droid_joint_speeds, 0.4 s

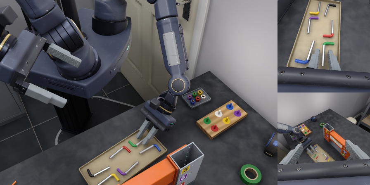R joints 36 -27 -30 109 37 72 83, 253 -452 404, 81 19 -55, 26 -97 4, 110. L joints -40 84 -1 65 45 45 68, 372 -311 21, -35 -62 -71, -87 49 0, 22. Torso joints 536. Camera 520 -758 792, -22 62 -75, 94 33 -1

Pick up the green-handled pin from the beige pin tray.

[0.00, 0.00, 0.00, 0.00, 0.00, 0.00, 0.00, 0.00, 0.00, 0.00, 0.00, 0.00, 0.00, -0.01, 0.01, 0.84, 0.000]
